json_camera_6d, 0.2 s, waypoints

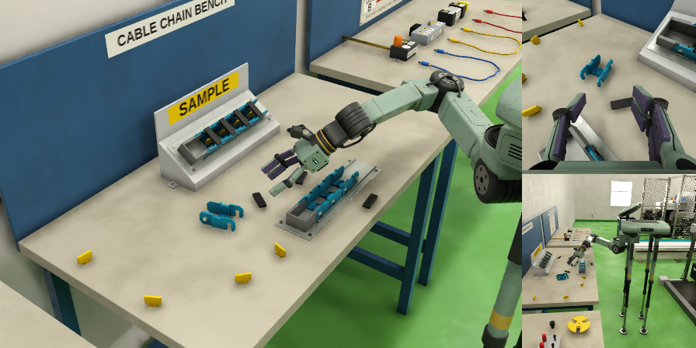R 30 17 1484, -77 58 27, -13 -55 83, 74. Base. Camera 930, 0 -83 -56
{"arm": {"position": [0.030, 0.017, 1.484], "rotation": [-0.623, -0.603, -0.499, -0.128, -0.550, 0.825], "gripper": 0.074}, "base": [0.000, 0.000, 0.000]}

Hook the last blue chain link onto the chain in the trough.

{"arm": {"position": [-0.020, 0.033, 1.459], "rotation": [-0.615, -0.695, -0.371, 0.124, -0.551, 0.826], "gripper": 0.074}, "base": [0.000, 0.000, 0.000]}
